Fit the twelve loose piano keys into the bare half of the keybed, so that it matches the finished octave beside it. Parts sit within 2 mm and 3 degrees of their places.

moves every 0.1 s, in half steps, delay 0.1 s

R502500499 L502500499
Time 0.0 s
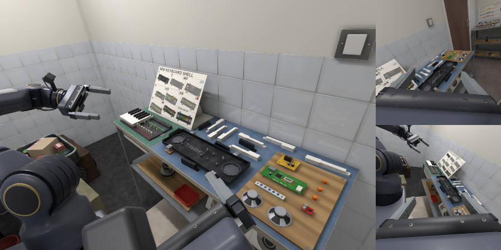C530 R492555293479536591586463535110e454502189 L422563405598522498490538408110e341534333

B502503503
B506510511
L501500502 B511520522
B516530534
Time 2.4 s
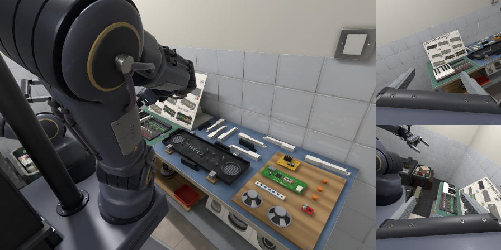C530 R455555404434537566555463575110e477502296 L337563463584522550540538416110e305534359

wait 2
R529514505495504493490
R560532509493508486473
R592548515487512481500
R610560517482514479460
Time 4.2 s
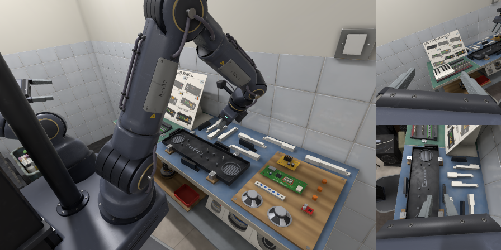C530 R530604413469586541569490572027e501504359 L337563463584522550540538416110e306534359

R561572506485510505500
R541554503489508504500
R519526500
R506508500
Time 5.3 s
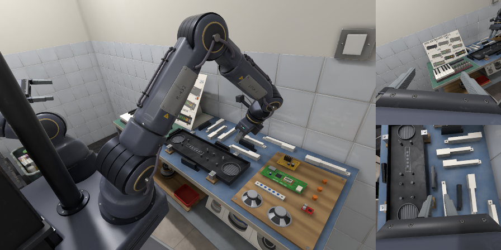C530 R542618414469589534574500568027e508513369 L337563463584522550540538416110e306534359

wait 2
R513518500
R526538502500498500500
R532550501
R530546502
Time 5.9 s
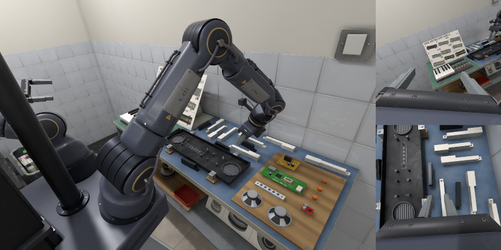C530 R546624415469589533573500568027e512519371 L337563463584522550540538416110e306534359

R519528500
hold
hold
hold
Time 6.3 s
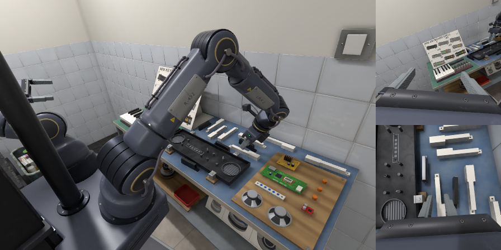C530 R548628415469589533573500568027e515522373 L337563463584522550540538416110e306534359

R500500500
R498504501
R496508501
R496510501
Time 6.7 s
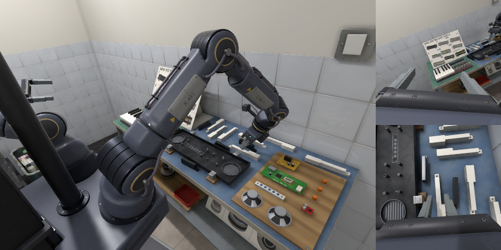C530 R548629415469589533573500568027e515522373 L337563463584522550540538416110e306534359

R496510501
R497510503e500506511
R497510503e500508511
R497510503
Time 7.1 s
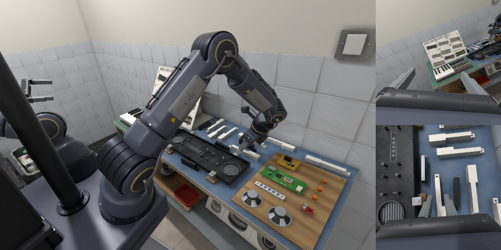C530 R547631416469589533573500568027e515524375 L337563463584522550540538416110e305534359

R496510501
R496510501
R498510501
R497508499
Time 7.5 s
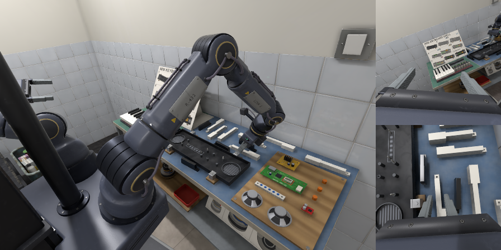C530 R547633417469589533573500568027e516525375 L337563463584522550540538416110e306534359

R499504498
hold
hold
R500498500500500500473
hold
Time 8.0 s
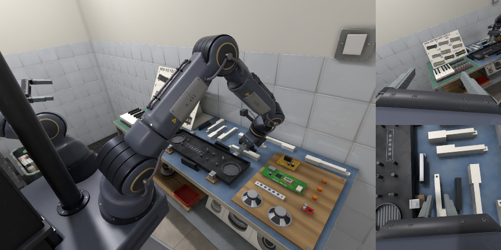C530 R547634417469589533573500568027e516525375 L337563463584522550540538416110e306534359

hold
R499500498
hold
hold
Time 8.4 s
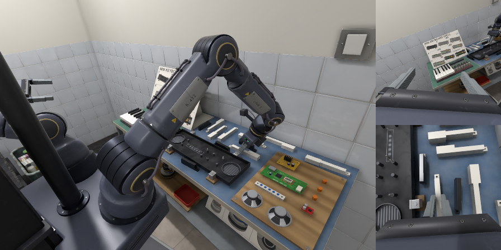C530 R547634417469589533573500568013e516525375 L337563463584522550540538416110e306534359

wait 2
R499480498
R496460499500496500500
R482436508500478500500
R462430518500460500500
R443442526500442500500
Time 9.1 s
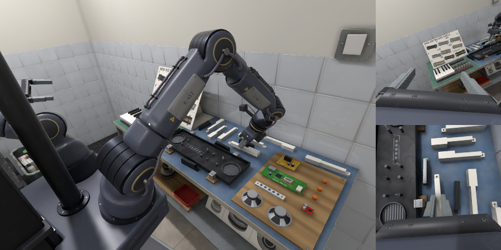C530 R544625418466589530566500575013e511520374 L337563463584522550540538416110e306534359

R434464529500434500500
R431480533500428500500
R428488531501428502500
R430496531501428502500
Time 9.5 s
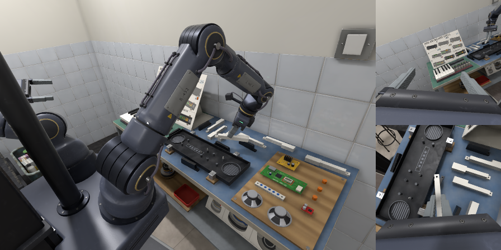C530 R531618424456589511524500597013e507519380 L337563463584522550540538416110e306534359

R433498532500428500500
R435498531500430500500
R435498531500430500500
R437500531500430500500e460516548
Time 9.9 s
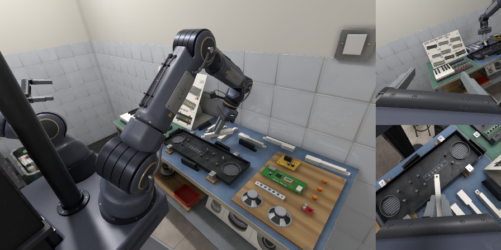C530 R517618431456589488474500597013e501522388 L337563463584522550540538416110e306534359

R437500533500428500500
R437500533500428500500
R439498532500428500500
R442498533500430500500
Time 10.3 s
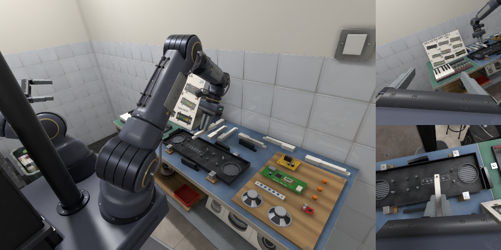C530 R504618438468589468430500571013e492526398 L337563463584522550540538416110e306534359

R440500536500430500500
R439500536500430500500
R440498536500428500500
R443498537500428500500
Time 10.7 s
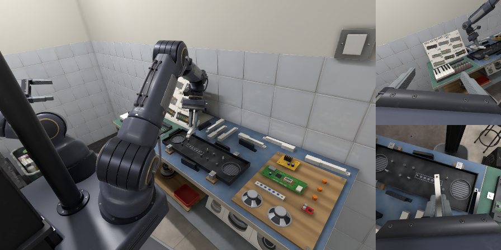C530 R492618446487589456404500528013e481530405 L337563463584522550540537416110e306534359

R442500539500428500500
R442500539500430500500
R442498539500430500500
R442498541502428499500
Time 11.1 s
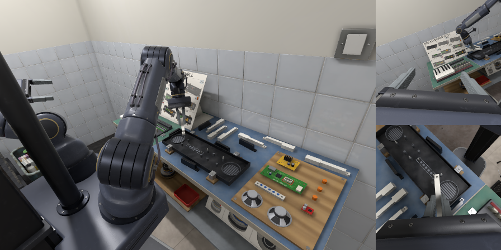C530 R480618455511589455403500477013e469533410 L337563463584522550540538416110e306534359

R443498543502430499500
R441500544500430500500
R439500545501428502500
R441500544501428502500
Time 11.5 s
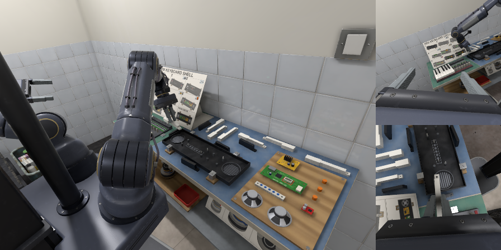C530 R467618464531589466426500433013e457536412 L337563463584522550540538416110e306534359

R437498545502428499500
R439498545502430499500
R436498548500430500500
R436498548500428500500
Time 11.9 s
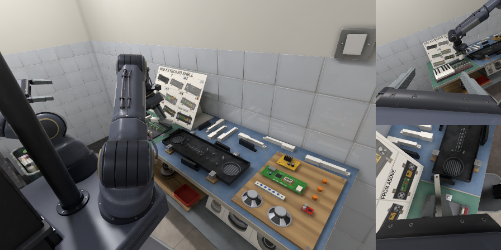C530 R454618474544589486469500405013e448537412 L337563463584522550540538416110e306534359

R436500546500430500500
R434498546501428502500
R434498548501428502500
R432500549503428501500
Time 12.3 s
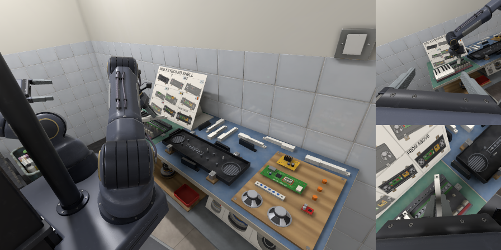C530 R441618484545589508519499402013e442538411 L337563463584522550540538416110e306534359

R432504547503430501500
R437510539500438500500
R449514530500448500500
R472518518503470501500
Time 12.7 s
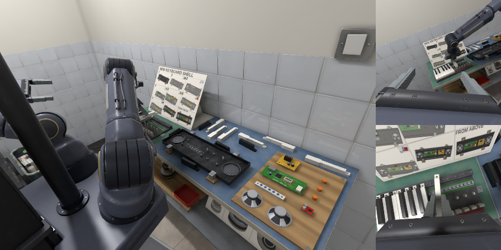C530 R427619493537589527562499421013e439540412 L337563463584522550540538416110e306534359

R491516505503488501500
R502510499
hold
R501500497
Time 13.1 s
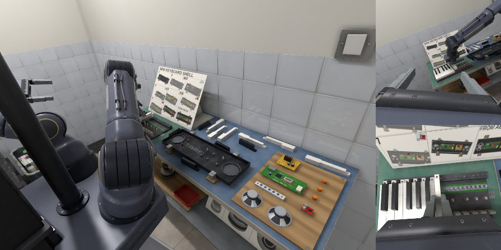C530 R425622495533589532569500428013e439540412 L337563463584522550540538416110e306534359

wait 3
R501500497
R500504500501502502500
R501510502
R501510502
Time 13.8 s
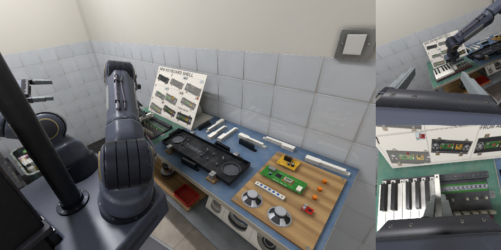C530 R425623495533589532568501427013e439542412 L337563463584522550540538416110e306534359

R500510500501500502500
R499510498
R501510497
R501510497
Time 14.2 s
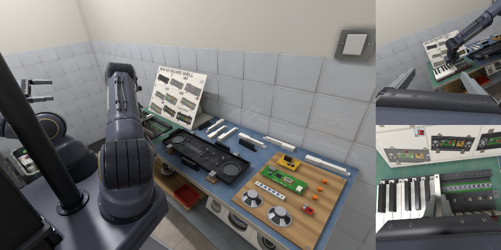C530 R425626496532589532568501427013e439543413 L337563463584522550540538416110e306534359

R501508497500500500510
R501504497500500500505
hold
hold
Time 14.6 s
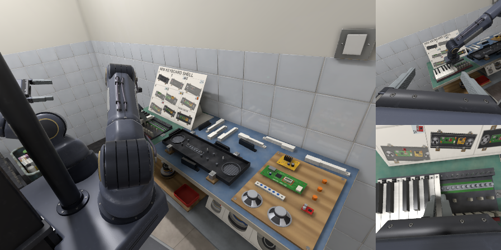C530 R425627496532589532568501427013e439543413 L337563463584522550540538416110e306534359

hold
hold
hold
hold
R499478498
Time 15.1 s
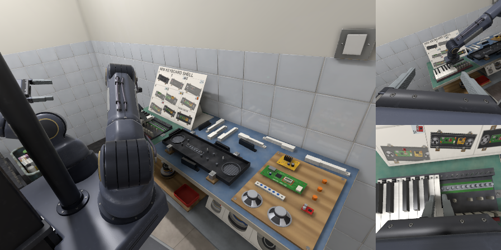C530 R425627496532589531568501427018e439543413 L337563463584522550540538416110e306534359

R507460495502502499500
R537454479502508499500
R574466457502516499513
R605480442500522500500
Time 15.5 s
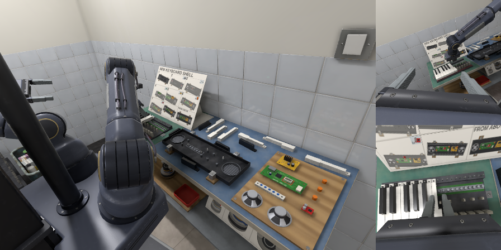C530 R432620492534589531564502423018e443534410 L337563463584522550540538416110e306534359

R617492434500526500500
R622498432502528499500
R622498432502528499500
R620498431500526500500
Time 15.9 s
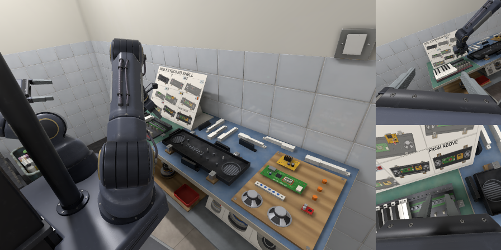C530 R456619478540588525549503413031e455522403 L337563463584522550540538416110e306534359

R620498431500526500500
R622498430502528499500
R620498431502528499500e538472470
R622498430499528498500
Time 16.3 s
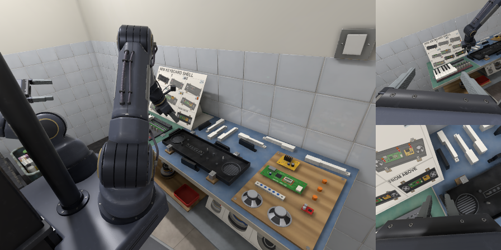C530 R481619464544588518531504405031e465514396 L337563463584522550540538416110e306534359

R617498434499526498500
R619498433501526497500
R620498431502526499500
R618498431502526499500
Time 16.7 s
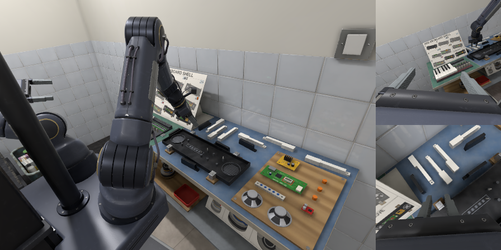C530 R505619451547588510513504401031e474511391 L337563463584522550540538416110e306534359

R620498431501528497500
R618500431499526498500
R620498431502526499500
R618498431502526499500
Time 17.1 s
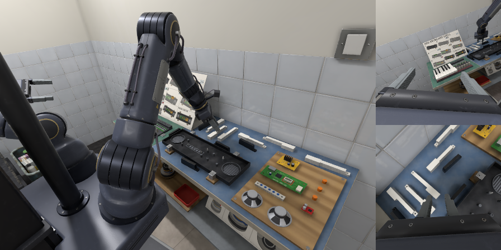C530 R530619437549587501494505400031e485510385 L337563463584522550540537416110e306534359

R618498431501528497500
R620500431501528497500
R616500432501526497500
R618498431501526497500
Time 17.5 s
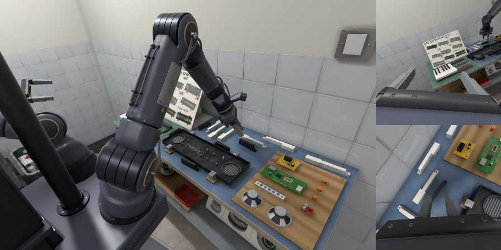C530 R554619422549587492474506404031e495512381 L337563463584522550540538416110e306534359

R616498432499526498500
R618498431499526498500
R618498431501526497500
R620498431501526497500
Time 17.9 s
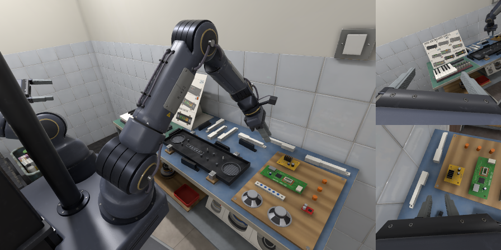C530 R578618409548586483457507410031e507518377 L337563463584522550540538416110e306534359

R617498429501526497500
R614500433501526497500
R614502433501526497500
R614514433501526497500
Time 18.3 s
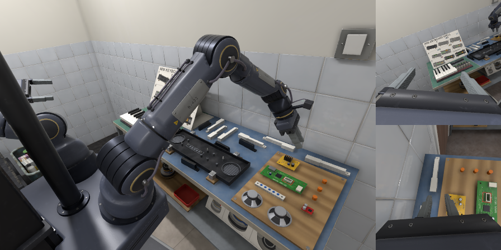C530 R603619395545586475440507420031e520528373 L337563463584522550540538416110e306534359

R605528438501524497500
R577540454499518498500
R542544475499510498500
R516528490
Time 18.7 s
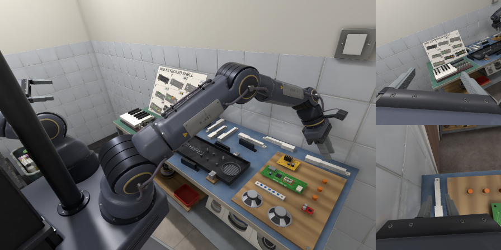C530 R619626385541586469430508429031e530545372 L337563463584522550540538416110e306534359

hold
hold
hold
hold
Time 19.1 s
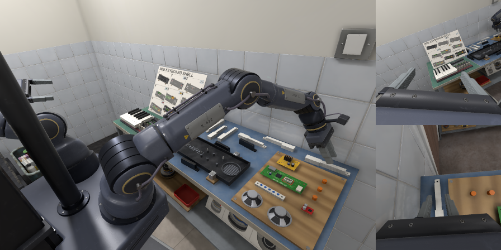C530 R619628385542585469430508429031e530546372 L337563463584522550540538416110e306534359

hold
R499500498
R501504497
R503510497
R503510497
R503510497
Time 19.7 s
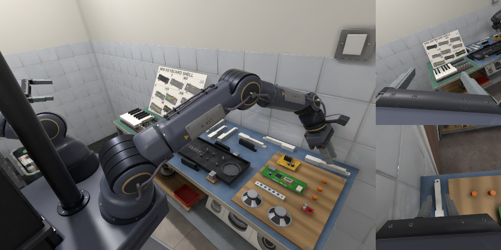C530 R620629384542585469430508429031e531548372 L337563463584522550540538416110e306534359

R503510497
R505510496502502499500
R505510496
R503510497
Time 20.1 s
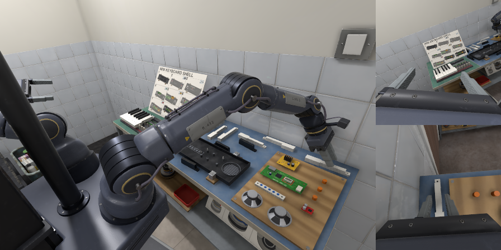C530 R621631384542585469430509429031e532550372 L337563463584522550540538416110e306534359

R499510498
R499510498
R501510497
R501510497
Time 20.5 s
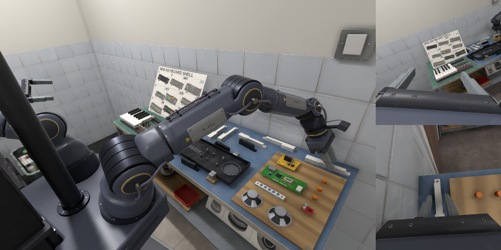C530 R621634384542585469430509429031e532552372 L337563463584522550540538416110e306534359

R500508500
R500506500
hold
R499500498
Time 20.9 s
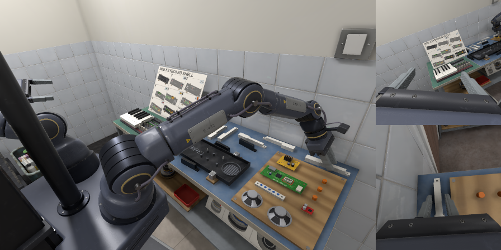C530 R622636384542585469430509429031e532553372 L337563463584522550540538416110e306534359

R497498499500500500470
hold
R499498498
hold
hold
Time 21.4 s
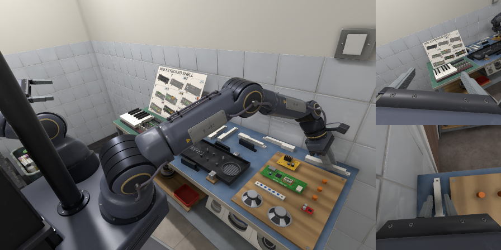C530 R622635384542585469430509429016e532553372 L337563463584522550540538416110e306534359

hold
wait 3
R499480498
R496458501500498500500
R477432512500494500500
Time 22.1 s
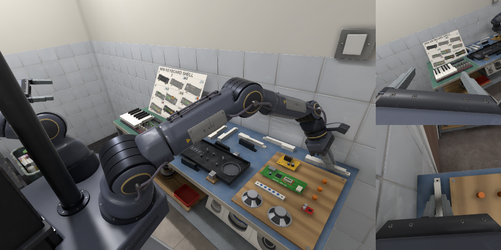C530 R622633384542585469430509429015e532550372 L337563463584522550540538416110e306534359

R450422528500488500500
R418434545500482500500
R393460558498476501500e433402519
R381482567498472501500e428416523
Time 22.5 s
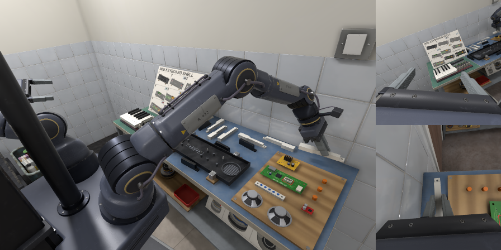C530 R606620393546585475440509421015e521530373 L337563463584522550540538416110e306534359

R381494567499472503500
R380500567499472503500
R380500567501472502500
R378500568500472500500
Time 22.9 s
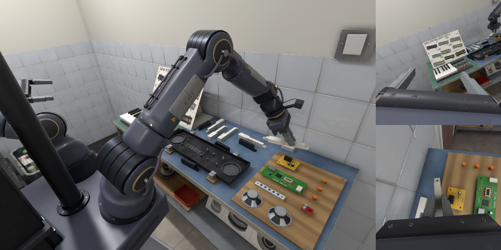C530 R585619405549585482455508411015e508518377 L337563463584522550540538416110e306534359

R378498568500472500500
R380500567498474501500
R381500567499474503500
R381500567499472503500
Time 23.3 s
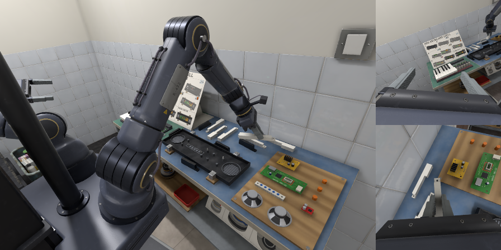C530 R560619420552585492473508404015e495512382 L337563463584522550540538416110e306534359

R380500567501472502500
R380500567500472500500
R378500568500472500500e437492526
R378500568498472501500e439496526
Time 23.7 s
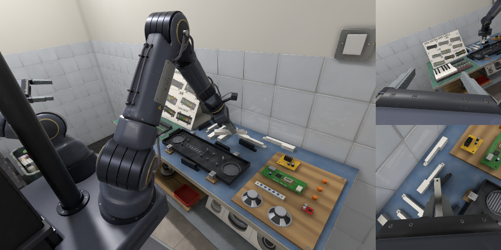C530 R535619434552585502493507401015e483510386 L337563463584522550540538416110e306534359

R378500568498472501500
R378500568500472500500
R380498569500472500500
R381500567500472500500
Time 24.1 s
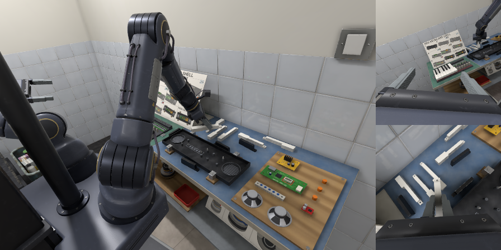C530 R507619450551585513515506401015e471510391 L337563463584522550540538416110e306534359

R380500567501470502500
R378500568501470502500
R378498568500472500500
R378500568500472500500
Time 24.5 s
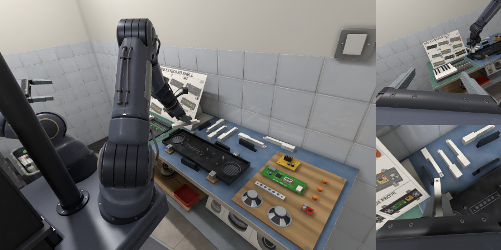C530 R481619465547585523535506407015e462514396 L337563463584522550540538416110e306534359

R378498568500472500500
R377500566500472500500
R379500566500472500500
R379500566501472502500
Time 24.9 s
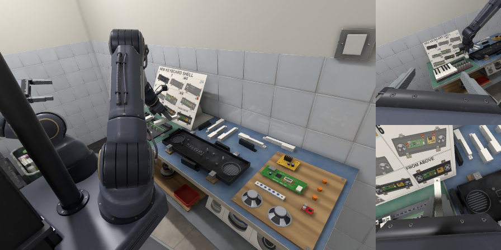C530 R459619477543585530551505414015e452521403 L337563463584522550540538416110e306534359

R381500565501472502500
R397508557500476500500
R415516547500480500500
R454520525502488499500
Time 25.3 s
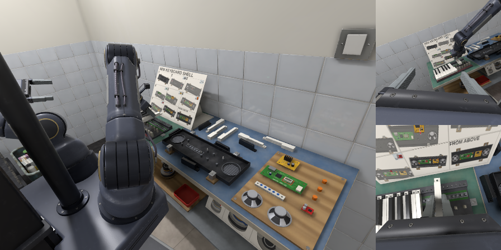C530 R434621491536586537566504425015e443532408 L336563463584522550540537416110e306534359

R482518508503494501500
hold
R505502496
R503500497
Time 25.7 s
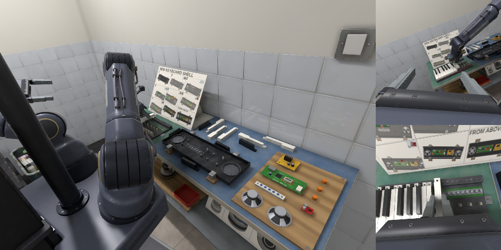C530 R432624493535586539568505427015e442534409 L337563463584522550540538416110e306534359

hold
hold
hold
R501500497499500498500
R499504498497500497500
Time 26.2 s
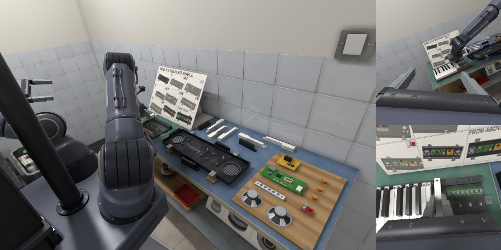C530 R432624493535585538568505427015e442534409 L337563463584522550540538416110e306534359

R499508498496500495500
R499510498
R499510498
R499510498
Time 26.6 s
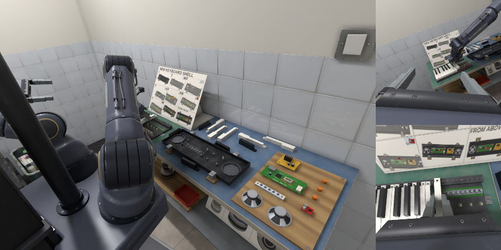C530 R432626493537585537568502427015e440536410 L337563463584522550540538416110e306534359

R501510497
R501512497
R502512499
R502510499
